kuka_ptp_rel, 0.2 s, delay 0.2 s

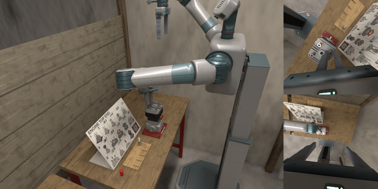R joints 134 24 -90 102 -47 98 -99, 438 -61 705, 0 0 -100, 0 -100 0, 128. L joints 89 29 -109 118 -100 73 -135, 493 100 241, 0 0 -100, 71 70 0, 23. Torso joints 921. Base. Camera 50 1110 977, 38 -78 -50, -91 -40 -6

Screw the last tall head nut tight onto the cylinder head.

L: PTP_REL {A1 -1.49, A2 0.46, A3 1.88, A4 0.11, A5 -0.76, A6 1.52, A7 23.03}
